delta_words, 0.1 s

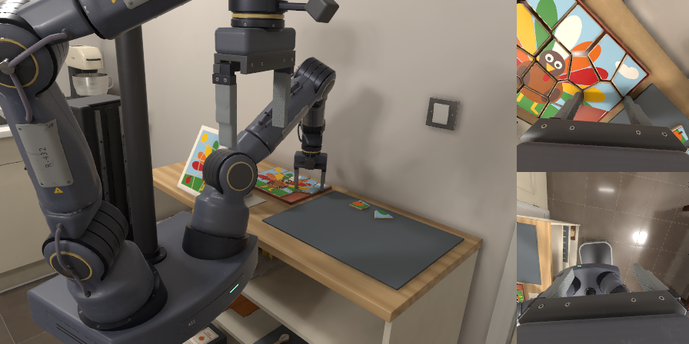R -1 133 528, 0 100 0, -55 0 -84, 110. L 189 560 1375, 0 100 0, 98 0 -20, 79. Base. Camera 587, 1 35 94, 100 -2 0

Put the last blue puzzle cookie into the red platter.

R right 0 tipaway 0 L up 8 open 9 B500500500
